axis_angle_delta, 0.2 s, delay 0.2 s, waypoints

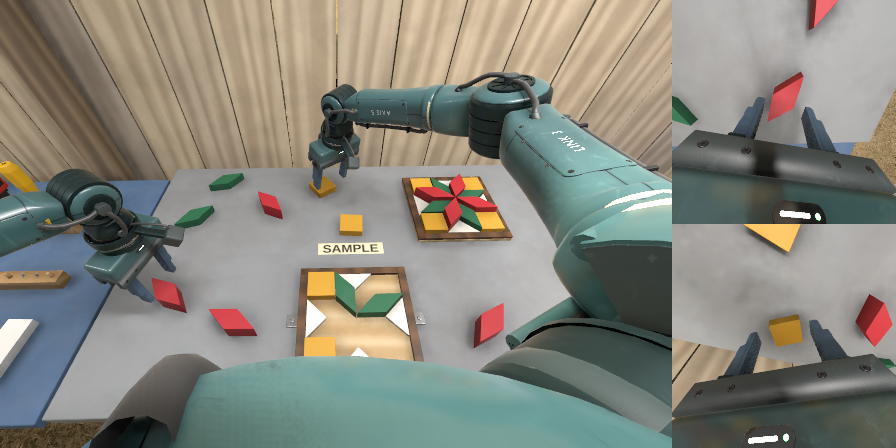R 628 -281 68, 18 4 -98, -17 98 0, 69. L 497 132 73, 1 0 -100, -76 65 -1, 53. Base. Head -26 48. Camera 100 -35 542, 60 -30 -74, -44 -90 0

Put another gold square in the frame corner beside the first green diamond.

right position: 3.6 0.7 -2.0; rotation: 0.03 -0.96 -0.28 1.5
left position: 0.1 0.4 -1.1; rotation: 0.89 -0.23 0.39 0.2
base: 0.0 0.0 0.0
head: 0.5 -0.1
